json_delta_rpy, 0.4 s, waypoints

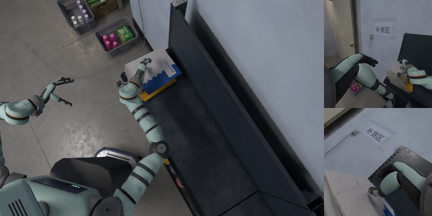R 698 -173 125, 66 -16 -74, 72 -17 68, 26, tips 13 20 105, 18 58 105, 4 59 105. L 439 73 282, 25 -75 -62, -97 -24 -10, 81, tips 13 10 103, 18 -89 104, 3 -89 105. Camera 296 -357 1182, 19 5 -98, 26 -97 0

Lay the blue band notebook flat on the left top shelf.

{"right": {"position": {"x": -144.6, "y": -23.7, "z": -11.8}, "rotation": {"roll": -5.1, "pitch": -20.7, "yaw": -3.8}, "grip": 0.31, "thumb": {"thumb_x": -0.2, "thumb_y": 0.4, "thumb_z": -0.2}, "index": {"index_x": 0.0, "index_y": 0.4, "index_z": -0.7}, "middle": {"middle_x": 0.0, "middle_y": 0.3, "middle_z": -0.6}}, "left": {"position": {"x": -0.8, "y": -0.4, "z": 0.4}, "rotation": {"roll": 0.1, "pitch": -0.1, "yaw": 0.0}}}
